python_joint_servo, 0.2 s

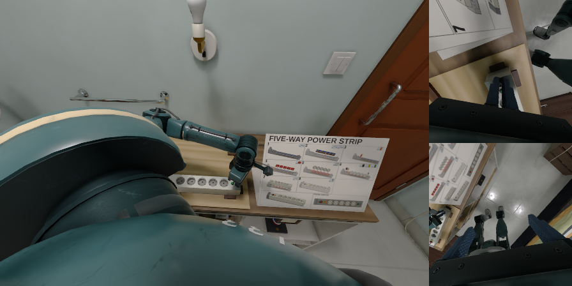R joints 134 48 -104 111 -57 98 -118, 367 -196 437, 0 0 -100, 0 -100 0, 110. L joints 48 53 -72 117 61 -86 -18, 362 215 76, 0 1 -100, -98 -19 0, 8. Torso joints 450. Base. Head 47 45. Camera 85 60 601, 48 52 -70, 73 -68 0
right.servo_j([2.334, 0.846, -1.818, 1.945, -0.988, 1.706, -2.065])
right.gripper.move(0.110)
left.servo_j([0.837, 0.932, -1.264, 2.047, 1.058, -1.503, -0.316])
left.gripper.move(0.008)
torso.move(0.450)
base.move(0.000, 0.000, 0.000)
head.move(0.824, 0.778)

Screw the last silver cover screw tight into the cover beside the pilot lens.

left.servo_j([0.859, 0.936, -1.293, 2.050, 1.064, -1.490, -0.402])
left.gripper.move(0.023)
